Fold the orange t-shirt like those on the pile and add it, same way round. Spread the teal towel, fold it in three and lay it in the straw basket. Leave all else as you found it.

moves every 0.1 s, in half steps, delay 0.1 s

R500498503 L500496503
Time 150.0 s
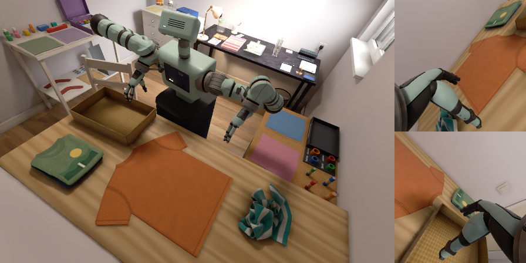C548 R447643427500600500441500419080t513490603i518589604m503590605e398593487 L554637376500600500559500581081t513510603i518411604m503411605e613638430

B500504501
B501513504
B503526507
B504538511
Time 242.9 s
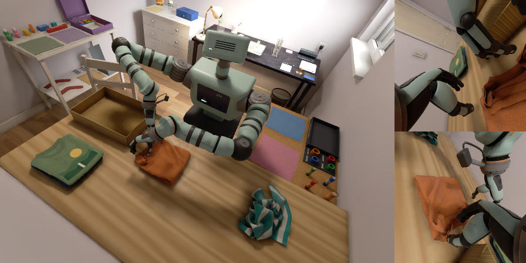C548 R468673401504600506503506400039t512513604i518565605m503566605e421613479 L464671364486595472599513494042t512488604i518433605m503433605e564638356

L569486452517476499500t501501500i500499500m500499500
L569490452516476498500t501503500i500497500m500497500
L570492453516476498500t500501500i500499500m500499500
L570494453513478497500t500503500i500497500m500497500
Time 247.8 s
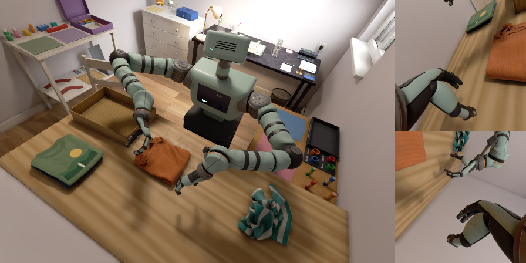C548 R458646351449551431573482434039t512513604i518565605m503566605e423619458 L513673330500600500590500544057t513495604i518426605m503426605e607635350

R502558532539562419500
R509550534536556432500
R513540533533550444500e505506484
R513532530528542455500e505508484
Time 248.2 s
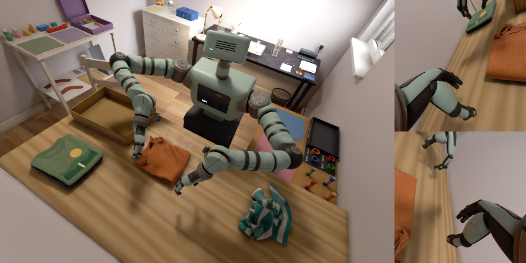C548 R458661358472592473518478404039t512513604i518565605m503566605e424619454 L513673330500600500590500544057t513495604i518426605m503426605e607635350

R512522526526536465500e505504486
R512514521520528474500e505506486
R511508517512518483500
R507504509507510492500
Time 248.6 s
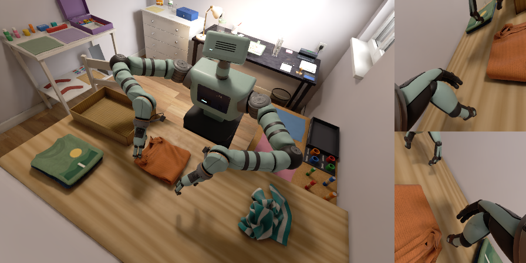C548 R462667365496600497486496401039t512513604i518565605m503566605e425620452 L512673330500600500590500544057t513495604i518426605m503426605e607635350

R504498505503504498500
hold
hold
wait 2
R500496503
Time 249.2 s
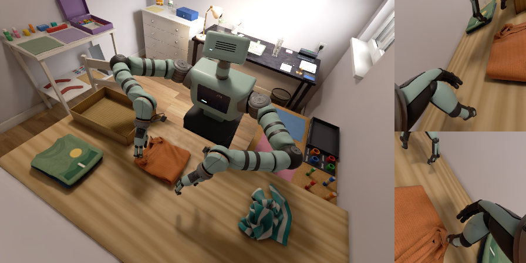C548 R463668366500600500481500402039t512513604i518565605m503566605e425620451 L513673330500600500590500544057t513495604i518426605m503426605e607635350

hold
hold
R501498502t500499500i500501500 L489498511500498500500
R503498498502500499500t500497500i500503500m500502500 L476498524499494498500t500501500
R504502495 L461500535500490497500
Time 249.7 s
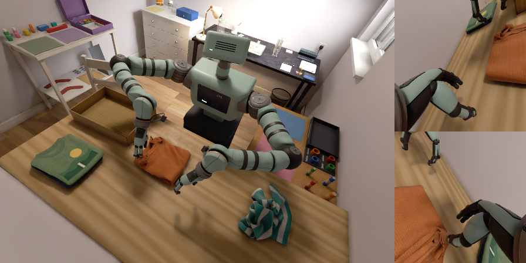C548 R463668366500600500481500402040t512513604i518566605m503566605e425620451 L511674332500600500589500546057t513495604i518426605m503426605e606635350

R505504496503500500500m500502500 L452500540502488499500m500499500
R506506495504500499500t500497500i500502500m500503500 L454502541502488499500
R508510494504500499500i500502500 L457504539500486497500i500499500
R506514495504500499500t501497500i500503500m500503500 L463506534500486497500
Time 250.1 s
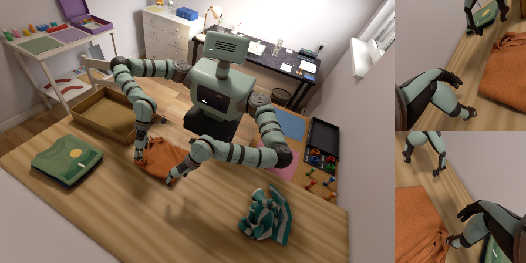C548 R464671364501600504481504402047t512509604i518569606m503569605e427621448 L499675341502600501583497555058t513496604i518426605m503425605e593633349

R505514496 L468508530502488499500t500501500
R505516496503500500500t500497500i500504500m500503500 L472510526502488499500
R503518498504500499500t500498500i500502500 L477512523503486498500
R503520498t500496500i500504500m500504500 L482512516503486498500
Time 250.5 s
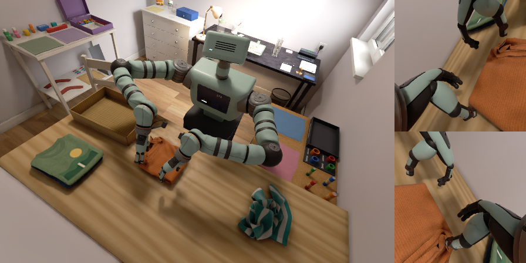C548 R464675363501600507481507402053t513507604i518572606m503572605e427623446 L493678346504600504577495563059t512496604i518425605m503425605e584633350

R503522500503500500500t500497500i500502500m500502500 L489514511500488497500
R503526500503500500500t500497500i500503500m500503500 L495518506499492498500
R503530500i500501500 L500522503500496500500
R501536502 L502530503
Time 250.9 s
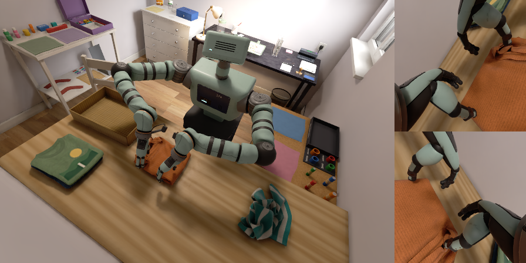C548 R465680362502600509481509402058t513504604i518575606m503575605e428625444 L491682348505600504573493568059t512497604i518425605m503425605e580633351

R502540503 L502536503
R502540503 L501536502
R501532502 L503530500
R501522502 L503522500
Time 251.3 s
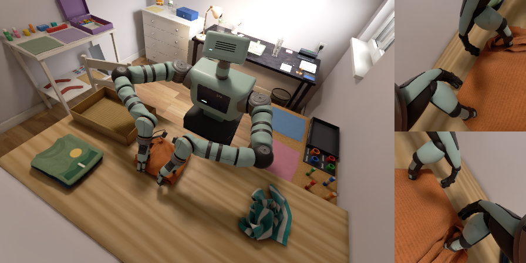C548 R465690363502600509482509402059t513503604i518575606m503576605e427630443 L491690348505600505573493568059t512497604i518425605m503425605e580638351

R501514502 L501516502
R501506502
hold
hold
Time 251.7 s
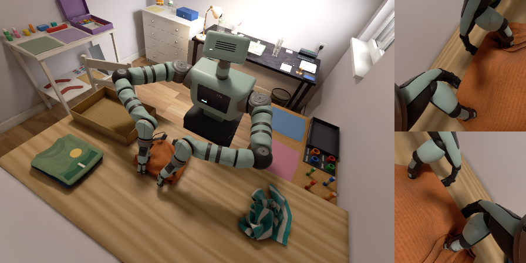C548 R465692363502600509481509402060t513503604i518575606m503576605e427633443 L491693348505600505573493568060t512497604i518425605m503425605e580640351

hold
Lt501499501
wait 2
R502500503500500500500t500503500m500498500 L502502503500500500500i500501500m500501500
R502500503502500499500t500504500i500499500m500499500 L504502505502500499500t501497500i500502500
R504498505t501514500i500492500m500495500 L504502505502500499500t501488500i499508500m500505500
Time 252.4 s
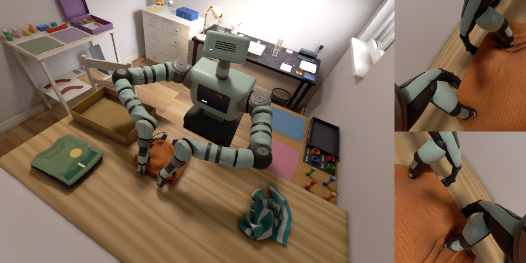C548 R465693363502600509481509402059t513503604i518575606m503575605e427633443 L491692348506600505573492568059t512497605i518425605m503425605e580640351

R504500505503500500500t501519499i500488500m500493500 L504502505502500499500t501498500i500504500
R502500503503500500500t502527496i499483498m500490499 L504502505502500499500t501497500i500503500m500505500
R502500503503500500500t502530492i499481496m501487497 L501502504502500499500t501497500i500502500m500504500
R502500503503500500500t502522494i500485497m501488498 L501502504503500498500m500503500
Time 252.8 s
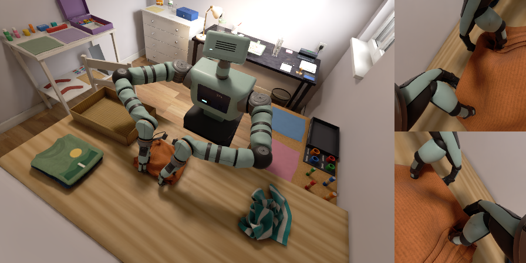C548 R465692364502599511481511402029t513522603i517561605m503567605e427632443 L492693349508599507573490568050t512493605i518430605m503430605e579640351

R502500503502500499500t501510497i500493498m500492499 L502502506t501497500i500505500m500504500
R502498503502500499500t500499501i500499500m500498501 L504502505500500497500t501496500
R502498503503500500500t499490503i500504501m500502501 L504502505502500496500t501496500m500505500
R504500505504500499500t499484504i500507502m500504502 L502502506503500498500t501496500i500505500
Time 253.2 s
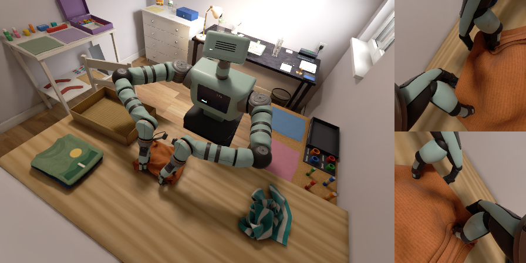C548 R466692364502599513482513403012t514532601i517555603m504559604e428632442 L492692349510599508572487568044t512491605i518433605m503434605e579640351

Ri501505501m500502501 L503502508503500498500t501495500i500505500m500504500
R502498506503500500500t499488502i501504501 Li500505500
R502500506503500500500t500496501i500500501m500498501 L504502505503500498500t501495500i500505500m500504500
R502500503503500498500t500505500i500499500m500499500 L504502505502500496500t501495500i500505500
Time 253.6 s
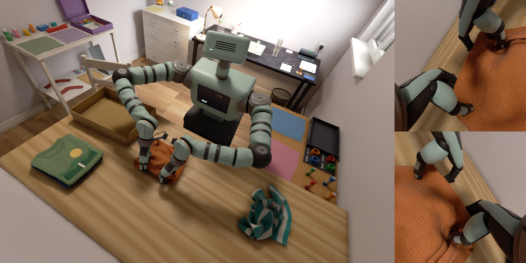C548 R466692365503599515482516403030t512517604i518560605m504561605e428632442 L492692350511599511572485568036t512487605i518437605m503439605e578639351

R504500505504500499500t501515497i500493499m500497499 L505502506502500496500t501495500i500506500m500505500
Rt502524493i500487497m500494498 L505502506503500498500t501495500i500505500m500503500
R504500505503500500500t503528489i499483495m500491498 L504502505503500498500t501495500i500506500m500504500
R504500505504500499500t503522490i499486495m500492498 L504502505503500498500t501495500
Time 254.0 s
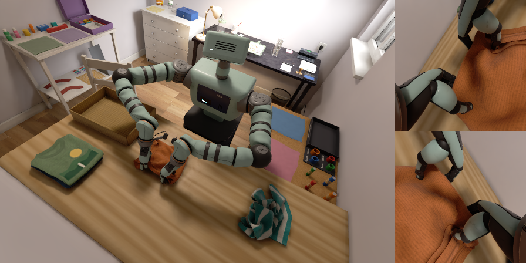C548 R466693365503598517482518403011t513531602i518553604m504556604e428631442 L493692351513598512572483568028t512484605i518442606m503443605e578639351

R502500506t503519491i499487495m500493498 L503502508503500498500t501494500i500505500m500504500
R502500506503500500500t503519491 L502502506502500496500t501494500
R502498506504500499500t503520491i500486495m500493498 L504502505t501493500i500505500m500505500
Rm500493498 L504500505502500499500t501493500
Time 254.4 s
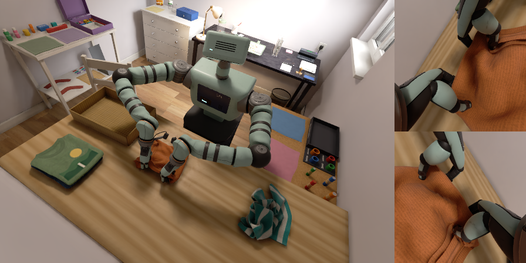C548 R467693366503598520482520404007t513533602i517552604m503554604e428631441 L493693351515598514571480567021t511480605i518447606m503447605e577638351

R502500503503500500500t503521491i500485495m500492498 L504500505503500498500t501492500i500505500m500505500
R502500503504500499500t503521490i499484494 Lt502491499
Rt503522490m501492497 L502502503502500499500t502489497i500507498m500503498
R501500504503500500500t503522489i499483494m501491497 L502502503503500498500t503477492i499514494m500508496
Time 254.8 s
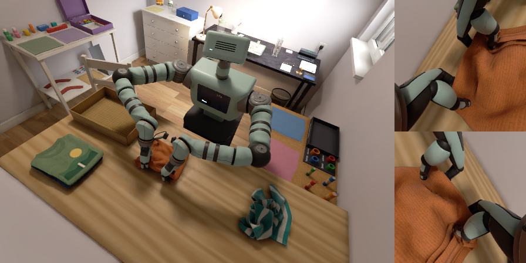C548 R467692367504597522482523404007t513533602i517552604m503553604e429631441 L493692352516597515571478567013t511476606i518450606m503451606e577638351

R501498504503500500500 L502500503t505469486i499520491m501511495
Rt503523489 Lt504469486i499518491
R501500502502500499500
Rt503524488i499483493m500491496
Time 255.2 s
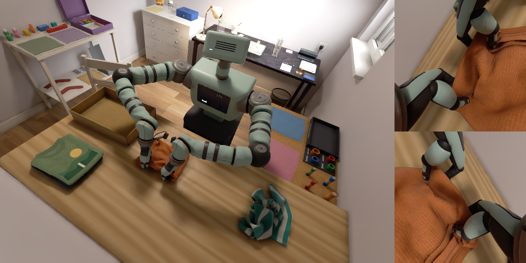C548 R467692367505597524482524405006t513533603i517552605m504553605e429630441 L493692352517597517571476567004t512471604i517454605m505454604e577638351

Li500518491
Ri500482493 Lm499508496
hold
Lm500509496
hold
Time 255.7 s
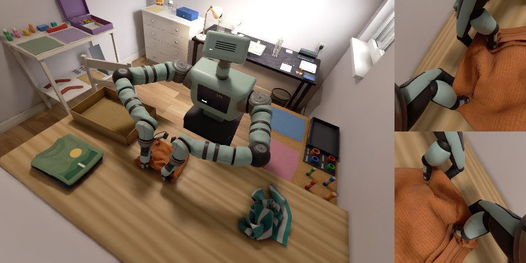C548 R467692367505597524482524405006t513533603i518551605m503552604e429630441 L494692352517597517571476567004t512471604i517454605m503454604e577638351

hold
R501494502498500501500 L501496502498500501500
R502488503496500501500 L502488503497500502500
R502478506491500502500m501491497 L504478505495500506500
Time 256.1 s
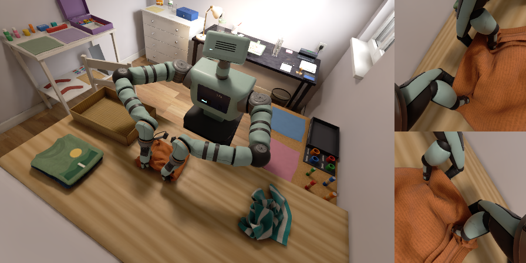C548 R467692367504597523482524405006t514533603i519551605m503552604e429630441 L493692352517597516571476567004t512471604i517454605m504454604e577638351

R505468509487500503500 L506470508492500509500
R506464511485500504500t502525488 L506466511489500511500t504471486
R506466511484500505500m500491496 L507464512487500513500i499519491
R507466512482500504500m500490496 L509466511487500513500
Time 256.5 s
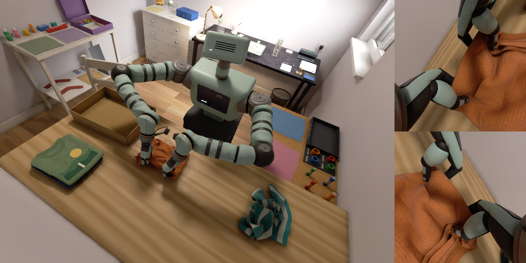C548 R468686368502599513482513403006t514533603i519551605m504552605e427627445 L494686354510599509572487568004t512470604i517454605m504454605e581634351

R508468514482500504500t502525487 L510468513486500511500t504471486i499519491
R508472514484500505500i497482492 L508470514486500511500
R507474515485500507500t502525487 L508474514489500511500
R507478512488500504500i499481492 L507480512492500509500e508488501
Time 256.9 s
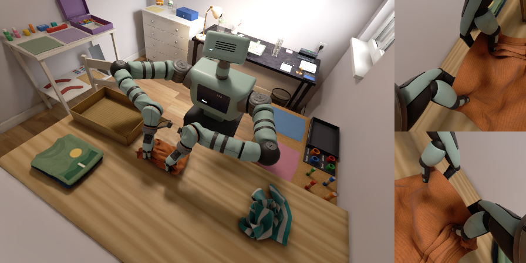C548 R469680370499600501481501402006t514533603i518552605m504552605e425625449 L495680355502600499573499569003t512470604i518455605m504454605e584632350

R506484508491498502500 L505484509494500505500i498519490m500510495
R503490508 L504490505
R501496504498500501500t502526487 L502498503498500501500
Rm500489495
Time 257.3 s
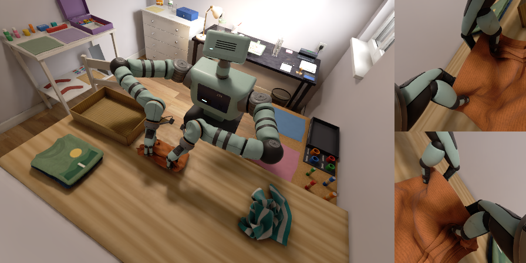C548 R470677372497600494482494402006t515533604i522550605m504552605e424624452 L496677357497600494573506569003t513470604i518455605m505454605e585629350

R503498500 L503498500
Rt502527486
hold
Rm499489495
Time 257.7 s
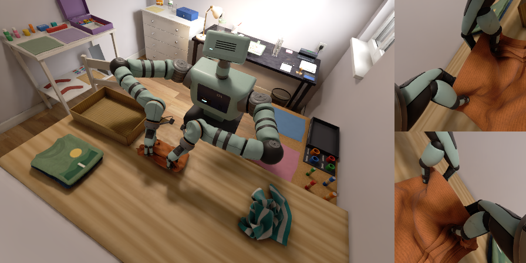C548 R470677372497600494482493402006t515532604i522549605m505552605e424624451 L496677357497600494572507569003t513470604i519455605m505454605e585629350

hold
hold
hold
R506488511498500501500 L507486512498500501500
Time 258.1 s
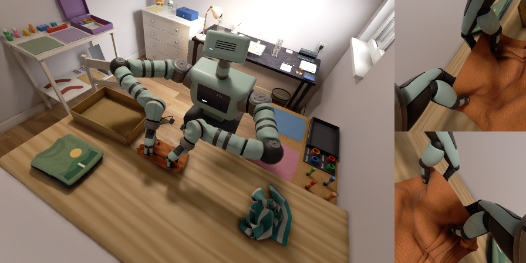C548 R470677372497600494482493402006t514532604i522549605m503552605e424624451 L496677357497600494572507569003t513470604i519455605m505454605e585629350

R512474521497500502500 L512474521496500501500
R516460528494500502500 L516462528494500502500
R519452531494500502500 L517450532495500504500
R515446526495500504500 L515444526494500502500
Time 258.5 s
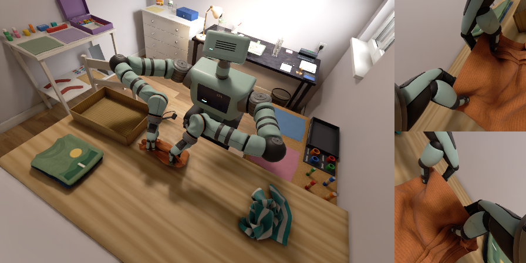C548 R472671376495599491482490402006t514532604i522549605m503552605e424621454 L498671361495599491572510568003t513470604i519455605m505454605e586626351

R509444515494500505500 L511444517492500503500
R505438506491500505500 L505440509491500505500
R502434503489500506500 L501434502489500506500
R500434500489500506500 L500434500489500506500
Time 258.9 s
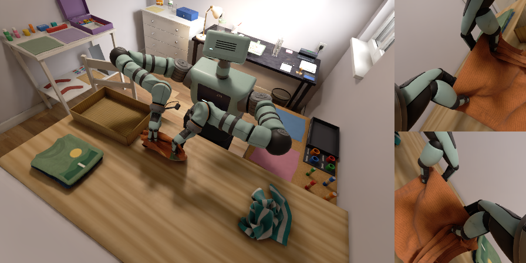C548 R473656379491598484482482403006t514532604i522549605m503552605e425613458 L500657364491598484572518567003t513470604i519455605m506454605e588615353

R500438497489500506500 L500438500489500506500
R499450496489500506500 L499448496489500506500
R495460491488500507500 L497462490489500506500
R491468482488500507500 L491468482488500507500
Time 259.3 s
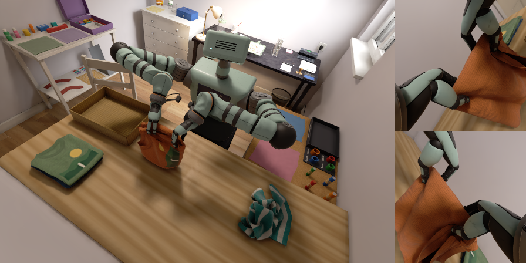C548 R472645377487596475483473405006t514532604i522549605m503552605e426609459 L499646362487596476571526565003t513470604i519455605m506454605e588610355

R486472473489500506500 L486470473488500507500
R482474464489500506500 L480474465489500506500
R478476456488500507500 L477476457489500506500
R474478450488500507500 L474480450488500507500
